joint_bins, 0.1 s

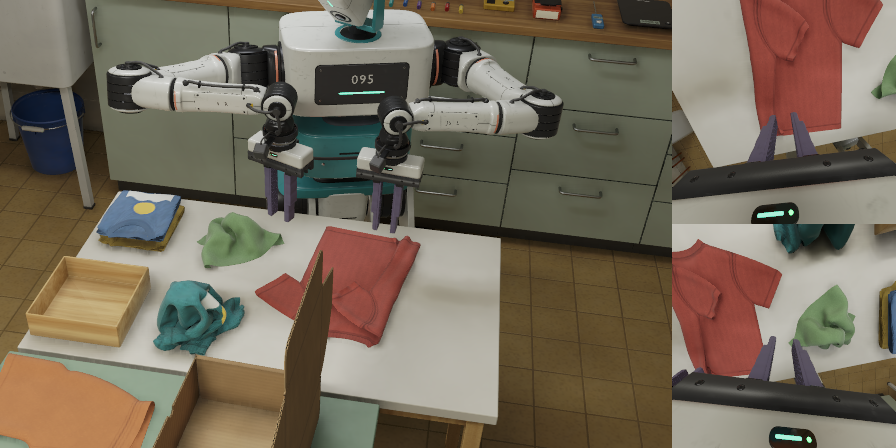R joints 108 54 -95 130 105 -90 115, 331 -192 117, 0 1 -100, -64 -77 0, 30. L joints 95 19 -86 109 96 -93 67, 368 23 96, 1 -1 -100, -39 -92 1, 26. Torso joints 283. Base. Camera 1820 -330 1184, -79 14 -59, 14 99 3

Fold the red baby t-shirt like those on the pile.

125 128 125 116 123 129 124 60 127 121 129 133 127 128 140 53 129 128 128 128
